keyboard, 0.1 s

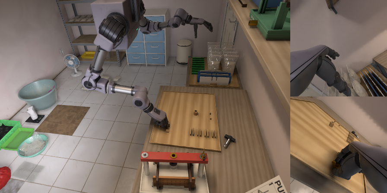R 21 848 827, 0 100 0, 98 0 -21, 19, tips 15 29 124, 22 64 126, 5 63 126, -11 40 66, -27 38 59. L 391 525 1415, 42 90 -9, -88 43 19, 96, tips 15 12 123, 26 -105 124, 5 -106 125, -16 -106 122, -40 -102 103. Base. Camera 872, -5 61 79, 100 8 0

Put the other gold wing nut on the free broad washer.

R> x7 thumb 0 -1 0 index 0 -3 0 middle 0 -2 0
